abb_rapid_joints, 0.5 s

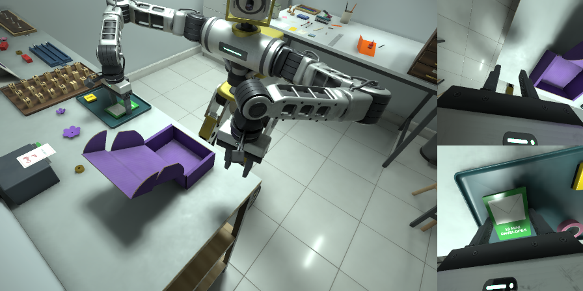R joints 103 62 -109 111 -87 81 -132, 410 -281 17, 0 0 -100, -1 -100 0, 74. L joints 112 52 -100 95 -76 97 -130, 461 266 142, 1 0 -100, 14 -99 0, 40. Torso joints 326. Base. Camera 820 420 618, -59 -36 -72, -59 80 9
T_ROB_R: MoveAbsJ [103.4,62.2,-109.2,111.1,-86.9,81.2,-132.0], vmax, fine, tool0;
T_ROB_R: g_MoveTo 74.4;
T_ROB_L: MoveAbsJ [112.2,51.7,-99.8,94.5,-76.2,96.6,-129.6], vmax, fine, tool0;
T_ROB_L: g_MoveTo 39.8;
Set_torso [326.2];
Set_base [0.0,0.0,0.0];

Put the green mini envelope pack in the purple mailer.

T_ROB_R: MoveAbsJ [111.2,60.8,-108.0,110.3,-80.3,87.4,-131.9], vmax, fine, tool0;
T_ROB_R: g_MoveTo 71.4;
T_ROB_L: MoveAbsJ [112.2,51.7,-99.8,94.4,-76.1,96.6,-129.6], vmax, fine, tool0;
Set_base [0.0,0.1,0.0];
